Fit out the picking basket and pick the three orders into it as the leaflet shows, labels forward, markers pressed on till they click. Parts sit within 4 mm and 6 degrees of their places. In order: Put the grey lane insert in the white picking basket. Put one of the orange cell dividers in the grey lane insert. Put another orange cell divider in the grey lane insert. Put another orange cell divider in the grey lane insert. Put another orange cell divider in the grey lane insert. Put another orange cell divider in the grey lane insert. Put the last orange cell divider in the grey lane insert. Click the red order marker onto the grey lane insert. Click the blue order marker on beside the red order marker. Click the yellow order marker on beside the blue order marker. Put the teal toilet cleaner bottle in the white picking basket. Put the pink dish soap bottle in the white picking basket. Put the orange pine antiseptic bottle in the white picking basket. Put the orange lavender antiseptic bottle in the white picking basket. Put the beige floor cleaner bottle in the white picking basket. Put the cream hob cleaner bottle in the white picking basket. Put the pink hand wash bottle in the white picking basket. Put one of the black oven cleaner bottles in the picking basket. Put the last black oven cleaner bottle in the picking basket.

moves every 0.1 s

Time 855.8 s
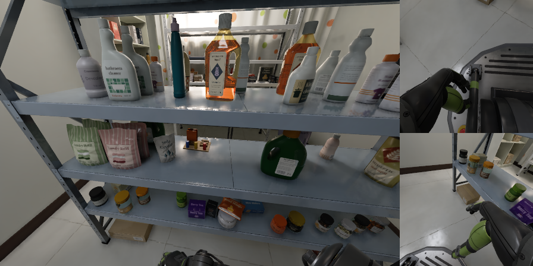C529 R472679291469590469444509583096t515488623i524606624m506606626r490540567l479538562e576633269 L459742213557582497573448457017t515470624i523438625m506437625r490459566l479461560e463627163 E471529

Rl500501497
hold
R500493505501502500500t500518502i500485502m500488500
R501480511504505500500i500485502
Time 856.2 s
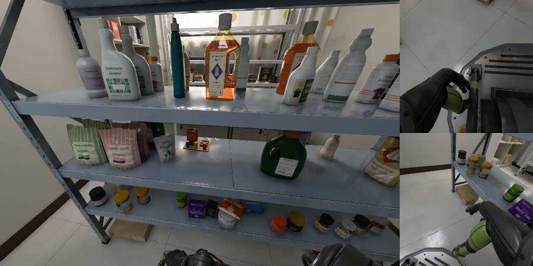C529 R472677292468590471446508584087t515497624i524597626m506600626r490540566l478539560e576633269 L459742213557582497573448457017t515470624i523438625m506437625r490459566l479461560e463627163 E471529

R501467517507508500500t500515501i500487500m500489500
R501459522508511500500t500511500i500492499m500489500
R502456525509512500500t500512500i500491500m500488500
R501455525509512501500t500513500i500489500m500488500
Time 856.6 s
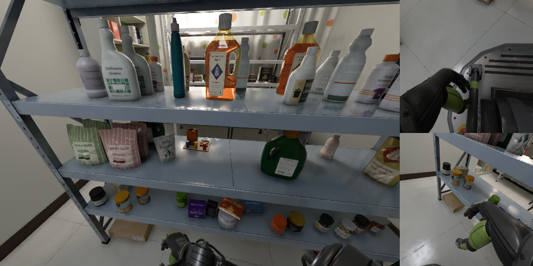C529 R473659303464593489461496592056t515513625i524584626m506585626r490540566l478539560e573635267 L459742213557582497573448457017t515470624i523438625m506437625r490459566l479461560e463627164 E471529

R501454525509512501500t500511500i500488500m500488500e481505504
R501453526510513500500t500509500i500489500m500488500e477505508
R501455525510513500500t500509500i500487500m500487500e473504509
R501454525510512500500t500510500i500487500m500487500e469503511
